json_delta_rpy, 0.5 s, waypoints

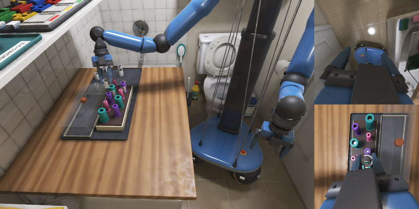R 501 -618 166, 40 31 -86, 61 -79 0, 33. L 510 150 55, 0 0 -100, 0 -100 0, 94. Camera 1078 -10 683, -66 -37 -66, -46 89 -4

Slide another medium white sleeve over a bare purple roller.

{"right": {"position": {"x": 25.7, "y": 18.4, "z": -4.0}, "rotation": {"roll": -0.3, "pitch": -0.2, "yaw": 22.0}, "grip": 0.32}, "left": {"position": {"x": 0.0, "y": 0.1, "z": 0.0}, "rotation": {"roll": 0.0, "pitch": 0.0, "yaw": 0.1}}}
